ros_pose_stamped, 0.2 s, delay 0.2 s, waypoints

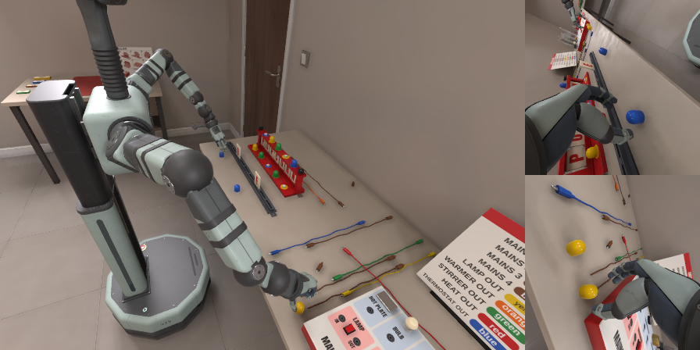R 421 -625 58, 10 -26 -96, 94 35 0, 52, tips 12 7 104, 20 72 105, 5 72 105, -8 34 55. L 430 228 57, 27 5 -96, -17 99 0, 52, tips 13 -7 105, 20 -72 105, 5 -71 105, -8 -34 55. Base. Camera 152 -857 714, 36 72 -60, 91 -40 7
right_pose: {position: {x: 0.4207, y: -0.6246, z: 0.0582}, orientation: {x: 0.565, y: 0.813, z: -0.079, w: 0.114}}
right_gripper: {position: 0.0522}
right_thumb: {thumb_x: 0.0123, thumb_y: 0.0069, thumb_z: 0.1044}
right_index: {index_x: 0.0202, index_y: 0.0718, index_z: 0.1049}
right_middle: {middle_x: 0.0053, middle_y: 0.0716, middle_z: 0.1051}
right_ring: {ring_x: -0.0082, ring_y: 0.0340, ring_z: 0.0552}
left_pose: {position: {x: 0.4296, y: 0.2276, z: 0.0565}, orientation: {x: -0.085, y: 0.987, z: 0.013, w: 0.137}}
left_gripper: {position: 0.0518}
left_thumb: {thumb_x: 0.0128, thumb_y: -0.0071, thumb_z: 0.1045}
left_index: {index_x: 0.0202, index_y: -0.0717, index_z: 0.1054}
left_middle: {middle_x: 0.0052, middle_y: -0.0713, middle_z: 0.1054}
left_ring: {ring_x: -0.0084, ring_y: -0.0336, ring_z: 0.0550}
base: {forward: 0.0000, left: 0.0000, turn_left: 0.000}

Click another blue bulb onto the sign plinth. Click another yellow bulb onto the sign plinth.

right_pose: {position: {x: 0.4188, y: -0.6261, z: 0.0547}, orientation: {x: 0.565, y: 0.813, z: -0.079, w: 0.114}}
right_gripper: {position: 0.0525}
right_thumb: {thumb_x: 0.0124, thumb_y: 0.0066, thumb_z: 0.1044}
right_index: {index_x: 0.0201, index_y: 0.0719, index_z: 0.1049}
right_middle: {middle_x: 0.0058, middle_y: 0.0717, middle_z: 0.1051}
right_ring: {ring_x: -0.0081, ring_y: 0.0340, ring_z: 0.0553}
left_pose: {position: {x: 0.4299, y: 0.2283, z: 0.0559}, orientation: {x: -0.085, y: 0.987, z: 0.013, w: 0.137}}
left_gripper: {position: 0.0526}
left_thumb: {thumb_x: 0.0127, thumb_y: -0.0070, thumb_z: 0.1045}
left_index: {index_x: 0.0202, index_y: -0.0719, index_z: 0.1054}
left_middle: {middle_x: 0.0052, middle_y: -0.0715, middle_z: 0.1055}
left_ring: {ring_x: -0.0089, ring_y: -0.0340, ring_z: 0.0554}
